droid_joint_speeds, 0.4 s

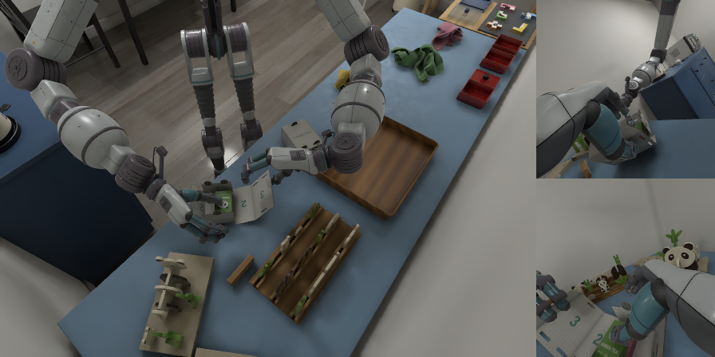R joints 41 48 -53 97 87 -9 21, 688 -106 862, 11 83 -55, 98 0 20, 89, tips 22 3 153, 30 113 155, 6 113 154. L joints 48 35 -45 87 121 -64 -82, 617 27 901, -6 -62 -78, 7 78 -62, 65, tips 22 -15 153, 30 -100 154, 6 -101 155. Torso joints 534. Base. Camera 1099 -62 1631, -54 13 -83, 23 97 0

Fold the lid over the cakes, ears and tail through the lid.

[0.00, 0.00, 0.00, 0.00, 0.00, 0.00, 0.00, 0.23, 0.000, 0.000, 0.000, 0.000, 0.000, 0.000, 0.000, 0.000, 0.000, 0.10, -0.04, -0.07, 0.13, -0.07, 0.12, 0.21, 0.45, 0.000, 0.000, 0.000, 0.000, 0.000, 0.000, 0.000, 0.000, 0.000, 0.000, 0.000, 0.000, 0.000]
